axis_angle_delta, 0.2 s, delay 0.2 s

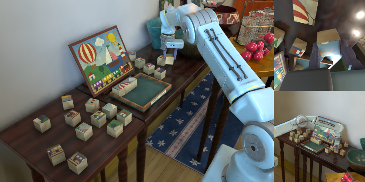R 596 -441 75, 1 1 -100, -86 -51 -1, 38. Base. Camera 104 513 595, 47 -68 -57, -82 -58 1

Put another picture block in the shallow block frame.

position: 0.5 6.6 2.1; rotation: 0.00 0.00 1.00 48.5; gripper: 2.9
base: 0.0 0.0 0.0
